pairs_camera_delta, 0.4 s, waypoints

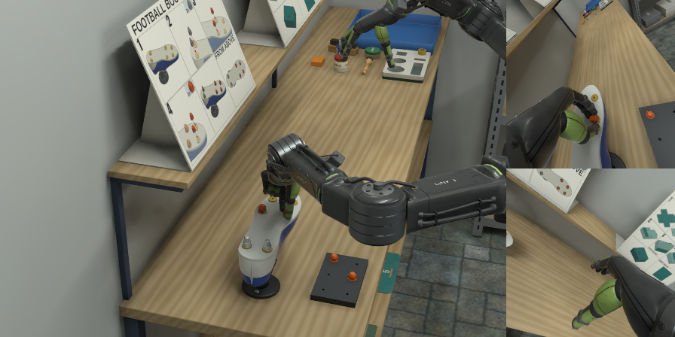R 275 -262 1899, 0 87 49, -92 -19 34, 96, tips 15 -12 123, 21 106 124, 4 106 125, -13 107 122, -28 104 102. L 75 90 1723, 0 87 49, 7 49 -87, 15, tips 16 -32 124, 24 -61 125, 7 -62 125, -10 -42 56, -22 -41 51. Base. Camera 1074, 0 -87 -49

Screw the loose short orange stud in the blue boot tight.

R: position x=+0 y=+0 z=+0 rotation rx=+0.0 ry=+0.0 rz=+0.0 | L: position x=+1 y=+0 z=+1 rotation rx=+0.1 ry=-28.8 rz=-16.3 grip=+2 thumb thumb_x=+0 thumb_y=+0 thumb_z=+0 index index_x=+0 index_y=-2 index_z=+0 middle middle_x=+0 middle_y=-1 middle_z=+0 ring ring_x=+0 ring_y=+1 ring_z=+2 little little_x=+0 little_y=+1 little_z=+1 | base forward=+0 left=+0 turn_left=+0.0
